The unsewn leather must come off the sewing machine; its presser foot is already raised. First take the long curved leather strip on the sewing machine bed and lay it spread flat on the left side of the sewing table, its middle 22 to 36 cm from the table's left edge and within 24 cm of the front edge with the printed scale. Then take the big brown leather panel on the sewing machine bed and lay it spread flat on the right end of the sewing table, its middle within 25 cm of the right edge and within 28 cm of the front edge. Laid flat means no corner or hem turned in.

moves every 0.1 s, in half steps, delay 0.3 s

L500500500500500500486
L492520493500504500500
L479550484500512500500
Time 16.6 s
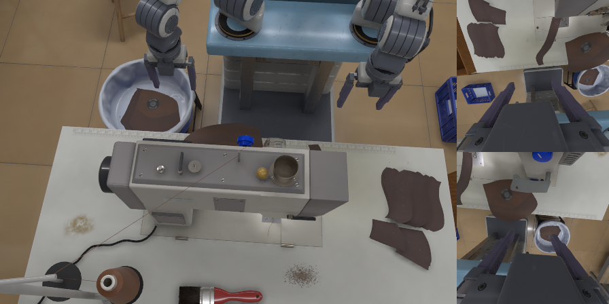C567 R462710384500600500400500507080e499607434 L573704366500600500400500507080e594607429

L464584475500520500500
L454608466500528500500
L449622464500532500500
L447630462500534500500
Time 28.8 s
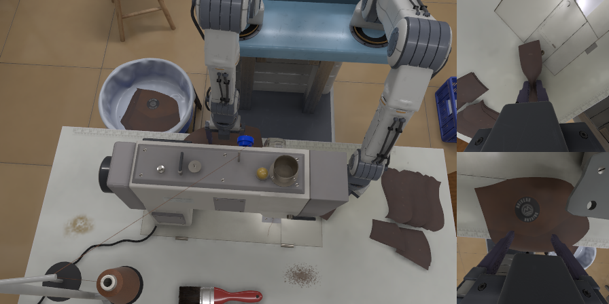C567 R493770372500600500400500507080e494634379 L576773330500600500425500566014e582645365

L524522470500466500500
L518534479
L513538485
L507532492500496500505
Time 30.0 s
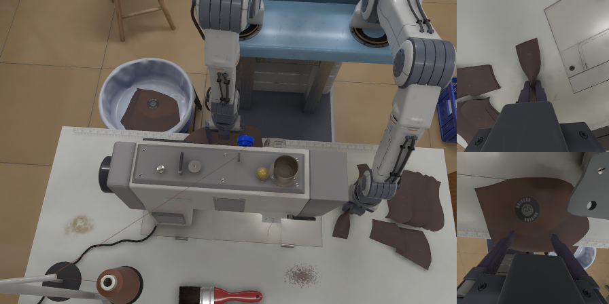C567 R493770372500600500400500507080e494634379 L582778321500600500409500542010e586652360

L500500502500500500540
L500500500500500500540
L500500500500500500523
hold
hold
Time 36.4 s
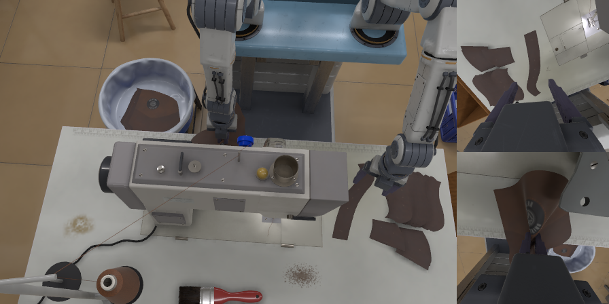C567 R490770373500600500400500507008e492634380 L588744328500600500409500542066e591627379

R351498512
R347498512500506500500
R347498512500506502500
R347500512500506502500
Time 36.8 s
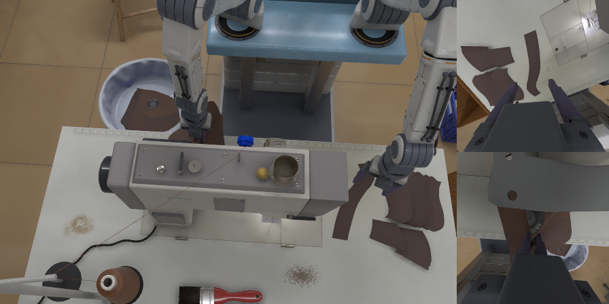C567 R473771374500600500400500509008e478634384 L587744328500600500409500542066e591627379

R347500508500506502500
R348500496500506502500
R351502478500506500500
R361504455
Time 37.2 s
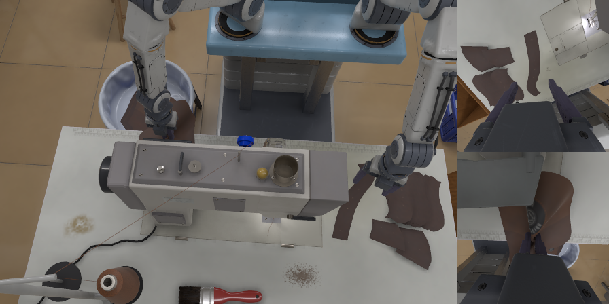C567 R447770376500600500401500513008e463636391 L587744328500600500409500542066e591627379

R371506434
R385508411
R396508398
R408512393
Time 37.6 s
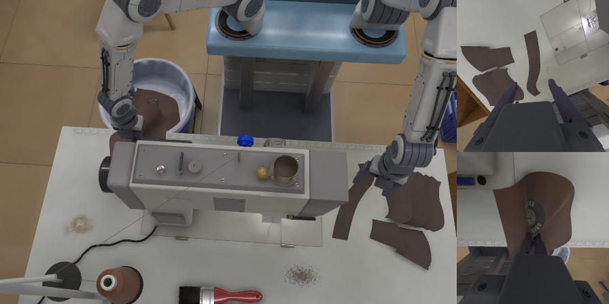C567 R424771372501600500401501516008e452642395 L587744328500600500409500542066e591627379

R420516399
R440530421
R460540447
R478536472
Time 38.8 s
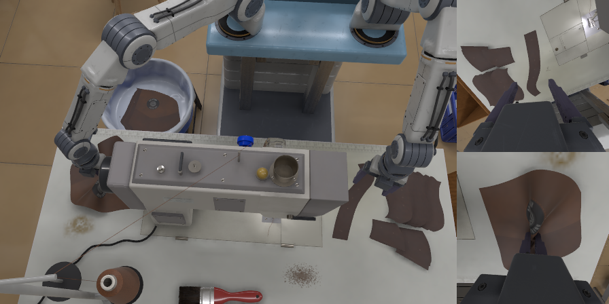C567 R402778348500600500401500516008e444668386 L587744328500600500409500542066e591627379

R500500500500500502532
hold
hold
R500494500
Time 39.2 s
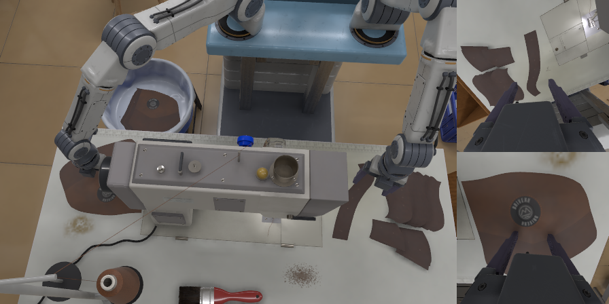C567 R402778348500600500401500516063e444668386 L587744328500600500409500542066e591627379

R502468502
R502436504
R505406512
R506388521
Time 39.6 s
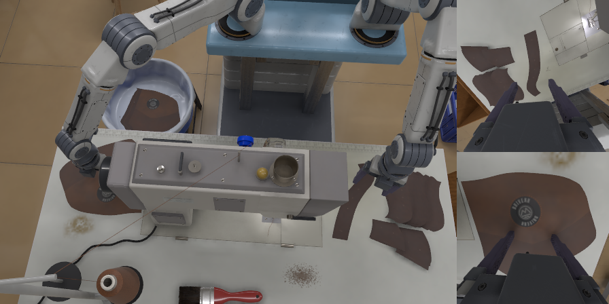C567 R402778348500600500401500516080e444668386 L587744328500600500409500542066e591627379

R511380533500500498500
R513378541
R515386545
R515400543
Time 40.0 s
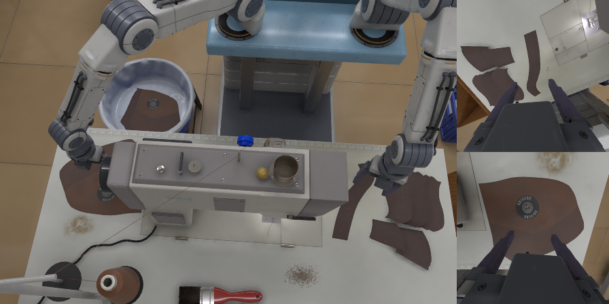C567 R402765350499600500401499516080e446658388 L587744328500600500409500542066e591627379

R512430531
hold
hold
hold
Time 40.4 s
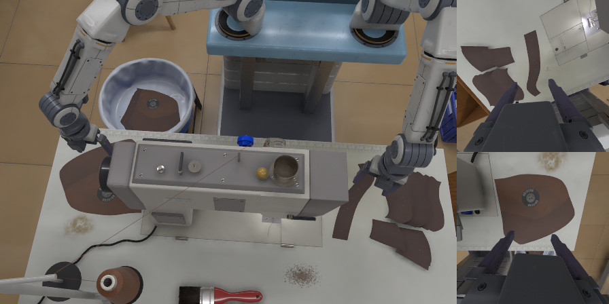C567 R404747356500600500401500516080e450644395 L587744328500600500409500542066e591627379

hold
hold
hold
hold
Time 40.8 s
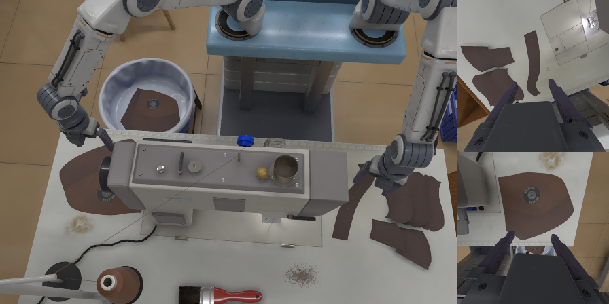C567 R405744358500600500401500516080e452640397 L587744328500600500409500542066e591627379

hold
hold
hold
hold
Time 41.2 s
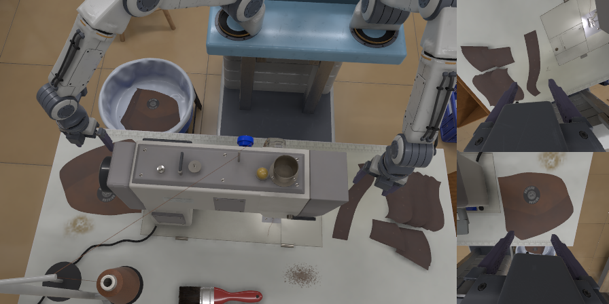C567 R405744358500600500401500516080e452640397 L587744328500600500409500542066e591627379

hold
hold
hold
hold
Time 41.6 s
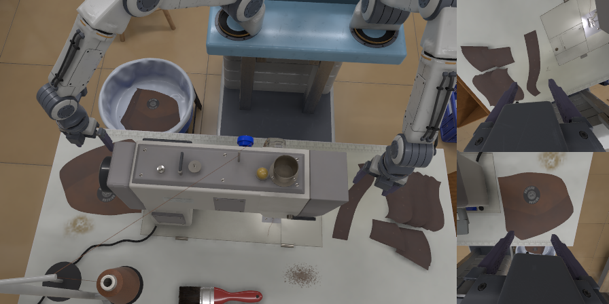C567 R405744358500600500401500516080e452640397 L587744328500600500409500542066e591627379

done
